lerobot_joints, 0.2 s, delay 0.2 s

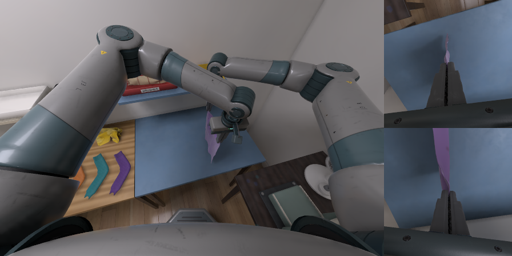R joints 88 27 -92 95 81 -83 -107, 660 -95 310, 13 2 -99, 5 100 3, 2. L joints 99 -4 -104 109 86 -79 -58, 452 -127 312, 16 4 -99, -14 99 1, 2. Torso joints 869. Base. Head 0 52. Camera 133 -2 807, 62 0 -79, 0 -100 0
{"right_j1.pos": 87.8, "right_j2.pos": 26.5, "right_j3.pos": -92.1, "right_j4.pos": 95.2, "right_j5.pos": 80.8, "right_j6.pos": -83.1, "right_j7.pos": -107.5, "right_grip.pos": 2, "left_j1.pos": 99.3, "left_j2.pos": -4.1, "left_j3.pos": -104.1, "left_j4.pos": 109.1, "left_j5.pos": 85.7, "left_j6.pos": -78.7, "left_j7.pos": -58.3, "left_grip.pos": 2, "t1.pos": 868.7, "forward.pos": 0.0, "left.pos": 0.0, "turn_left.pos": 0.0, "pan.pos": -0.1, "tilt.pos": 51.7}

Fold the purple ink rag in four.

{"right_j1.pos": 86.3, "right_j2.pos": 25.5, "right_j3.pos": -93.0, "right_j4.pos": 94.7, "right_j5.pos": 79.2, "right_j6.pos": -82.2, "right_j7.pos": -106.8, "right_grip.pos": 0, "left_j1.pos": 97.6, "left_j2.pos": -3.7, "left_j3.pos": -105.9, "left_j4.pos": 110.4, "left_j5.pos": 82.5, "left_j6.pos": -77.5, "left_j7.pos": -56.5, "left_grip.pos": 0, "t1.pos": 868.7, "forward.pos": 0.1, "left.pos": 0.0, "turn_left.pos": 0.0, "pan.pos": -0.1, "tilt.pos": 51.6}
